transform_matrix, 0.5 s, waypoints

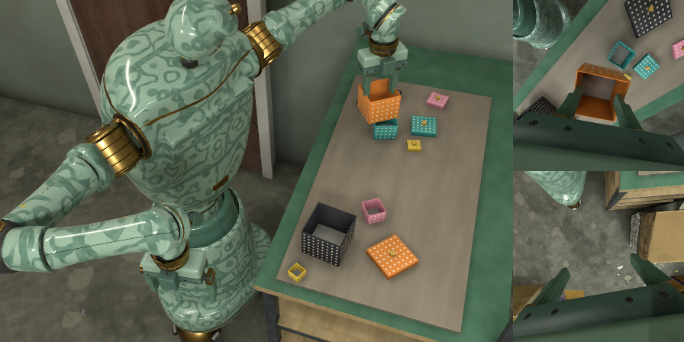R 418 -339 190, 0 0 -100, 87 50 0, 110. L 406 360 225, 6 -4 -100, 56 83 0, 57. Camera 927 -596 1121, -48 46 -74, 74 67 -7
right matrix: -0.500 0.866 -0.003 0.418 0.866 0.500 0.004 -0.339 0.005 -0.001 -1.000 0.190; gripper: 0.110
left matrix: -0.825 0.562 0.059 0.406 0.561 0.827 -0.035 0.360 -0.068 0.004 -0.998 0.225; gripper: 0.057

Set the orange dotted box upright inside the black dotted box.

right matrix: -0.500 0.866 -0.003 0.419 0.866 0.500 0.003 -0.339 0.004 -0.001 -1.000 0.190
left matrix: -0.902 0.422 0.092 0.398 0.393 0.891 -0.228 0.390 -0.179 -0.169 -0.969 0.209; gripper: 0.061
